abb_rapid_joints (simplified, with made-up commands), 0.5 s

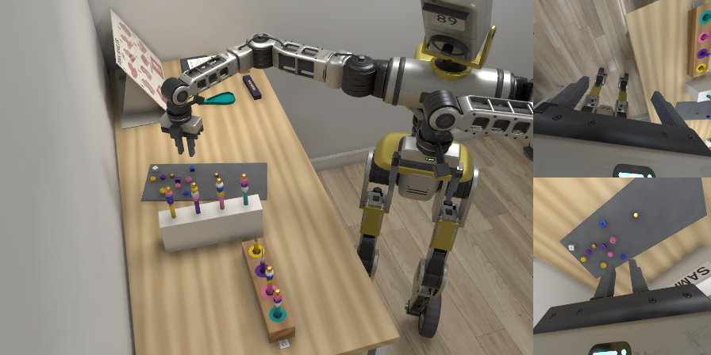R joints 88 106 -92 74 92 -87 -28, 221 -683 156, 0 1 -100, 7 100 1, 25. L joints 115 7 -89 83 -66 97 -103, 402 -33 340, 0 0 -100, 0 -100 0, 110. Torso joints 475. Base. Camera 1224 -125 1113, -69 -21 -69, -28 96 -2
T_ROB_R: MoveAbsJ [88.5,105.8,-92.0,73.6,91.7,-86.9,-28.3], v10, fine, tool0;
T_ROB_R: g_MoveTo 25.0;
T_ROB_L: MoveAbsJ [115.2,7.4,-89.3,82.5,-65.6,96.8,-103.2], v10, fine, tool0;
T_ROB_L: g_MoveTo 110.0;
Set_torso [475.4];
Set_base [0.0,0.0,0.0];

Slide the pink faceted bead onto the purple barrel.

T_ROB_R: MoveAbsJ [87.0,101.8,-112.3,64.2,102.5,-67.6,-51.7], v300, fine, tool0;
T_ROB_L: MoveAbsJ [115.2,7.4,-89.3,82.6,-65.6,96.9,-103.1], v10, fine, tool0;
